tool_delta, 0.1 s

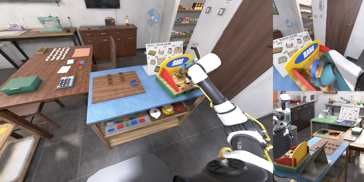R 339 334 560, -34 77 55, 78 -10 62, 41, tips 14 8 124, 15 84 125, 7 44 63, -10 43 56, -22 42 51. Base. Head -17 41. Camera 1375, 2 72 70, 100 -2 0

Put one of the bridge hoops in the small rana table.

R461509535500506520485t502514500i501484499m500500500r500500500l500500500 B500500500
